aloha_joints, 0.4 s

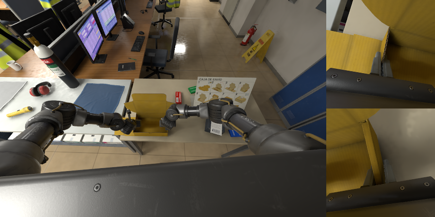R joints 52 9 -100 77 -53 -51 -29, 473 -65 22, 35 -3 -94, -9 -100 0, 17. L joints 60 25 -121 90 -14 -52 -54, 513 171 36, 57 -5 -82, -9 -100 0, 2. Torso joints 931. Base. Head -4 57. Camera 113 -7 813, 54 -4 -84, -8 -100 0
[1.044, 0.443, -2.109, 1.569, -0.248, -0.914, -0.947, 0.02, 0.912, 0.160, -1.749, 1.348, -0.923, -0.893, -0.499, 0.16, 0.931, 0.000, 0.000, 0.000, -0.077, 1.000]

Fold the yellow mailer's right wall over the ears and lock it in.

[1.036, 0.435, -2.133, 1.543, -0.203, -0.900, -0.967, 0.00, 0.902, 0.149, -1.786, 1.303, -0.839, -0.889, -0.548, 0.15, 0.929, 0.000, 0.000, 0.000, -0.077, 1.000]
